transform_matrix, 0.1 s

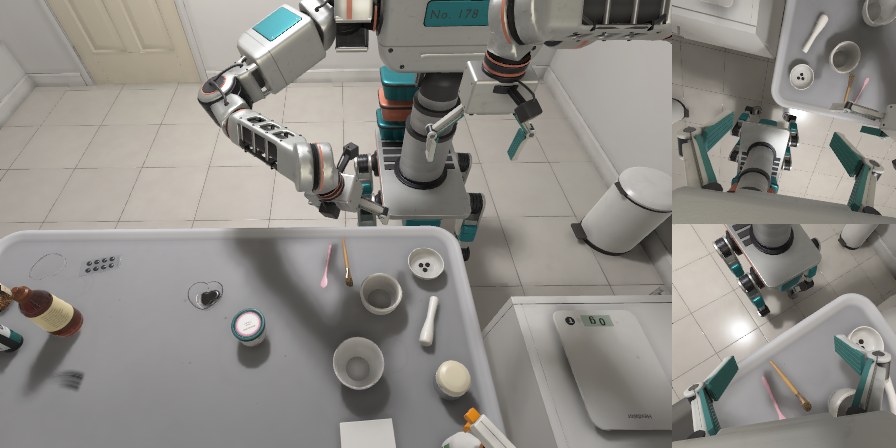R 472 -267 100, -31 31 -90, 38 91 19, 144. L 492 -53 297, 0 0 -100, 0 -100 0, 144. Camera 1015 -304 790, -60 -1 -80, 0 100 -1
right matrix: -0.872 0.380 -0.308 0.472 0.284 0.906 0.314 -0.267 0.398 0.186 -0.898 0.100; gripper: 0.144
left matrix: 1.000 0.001 0.000 0.492 0.001 -1.000 0.000 -0.053 0.000 0.000 -1.000 0.297; gripper: 0.144

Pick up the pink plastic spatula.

right matrix: -0.955 0.250 -0.158 0.503 0.227 0.962 0.152 -0.299 0.190 0.109 -0.976 0.100
